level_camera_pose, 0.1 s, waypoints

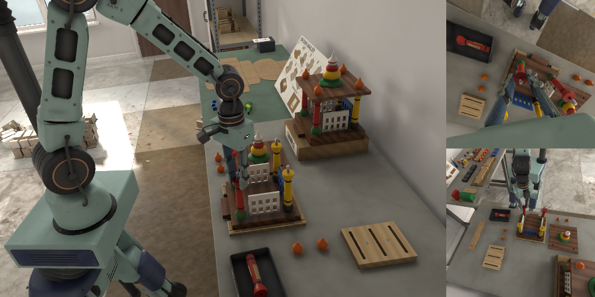R -20 587 726, 0 100 0, -70 0 71, 30. Base. Camera 765, -6 55 83, 99 10 0
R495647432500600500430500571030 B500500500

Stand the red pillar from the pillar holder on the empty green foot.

R495647432500600500430500571021
